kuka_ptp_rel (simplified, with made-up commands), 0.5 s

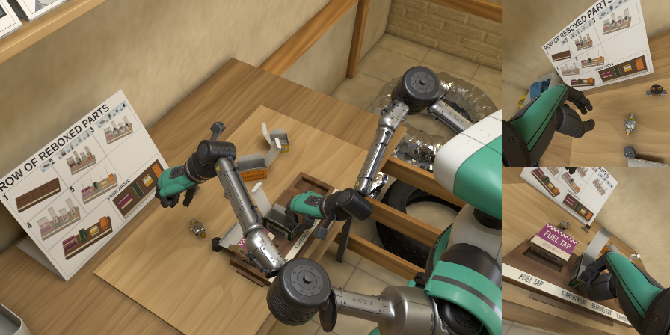R joints 123 11 -108 114 60 -83 115, 462 72 928, 16 2 -99, 98 -10 15, 0, tips 15 40 124, 24 51 126, 6 53 125, -10 42 56, -22 42 51. L joints 119 35 -97 69 72 -79 59, 691 241 1052, 0 -1 -100, -91 -42 1, 16, tips 15 -31 125, 24 -62 125, 6 -62 125, -10 -40 66, -21 -39 60. Torso joints 199. Base. Camera 119 802 2009, 37 -57 -73, -83 -55 0

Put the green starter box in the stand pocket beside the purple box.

R: GRIP(4.6)
R: SET_thumb({thumb_x -2.0, thumb_y -11.2, thumb_z 2.3})
R: SET_index({index_x 2.0, index_y 9.3, index_z 2.4})
R: SET_middle({middle_x 0.2, middle_y 7.4, middle_z 1.3})
R: SET_ring({ring_x 0.2, ring_y -1.0, ring_z 0.0})
L: PTP_REL {A1 0.02, A2 0.02, A3 0.00, A4 0.05, A5 -0.01, A6 -0.02, A7 0.02}
